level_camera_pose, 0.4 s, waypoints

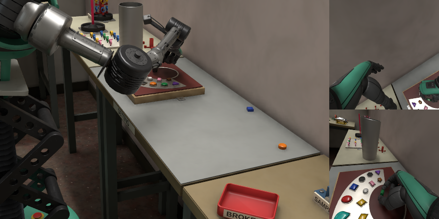R -14 515 1447, -39 91 12, 24 -3 97, 8, tips 15 30 124, 15 63 126, 6 43 69, -10 41 61, -22 40 55. L 19 192 1538, 0 100 0, -92 0 -39, 96, tips 15 12 123, 21 -106 124, 4 -106 125, -13 -107 122, -28 -104 102. Base. Camera 563, 1 42 91, 100 -3 0
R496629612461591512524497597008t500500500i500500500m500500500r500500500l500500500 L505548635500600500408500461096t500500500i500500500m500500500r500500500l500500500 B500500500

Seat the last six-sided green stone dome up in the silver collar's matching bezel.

R496629612490599505524498597000t500504499i500497499 L505548634
